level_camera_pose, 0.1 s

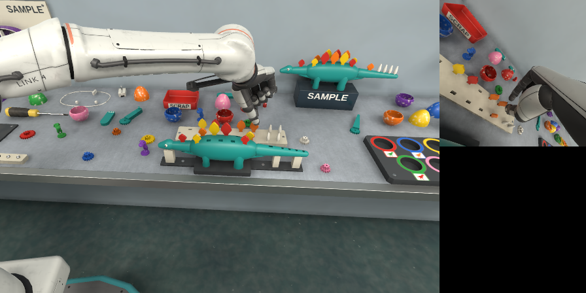R 108 419 633, 34 94 3, 12 -8 99, 1, tips 21 50 176, 23 83 178, 9 62 106, -14 57 94, -30 56 84. Base. Camera 491, 0 65 76, 100 -1 0
R527605408534594503512492599001t500500500i500500500m500500500r500500500l500500500 B500500500

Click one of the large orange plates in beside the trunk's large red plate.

R527605408534594504512492599001t500501499m500500499r500500499
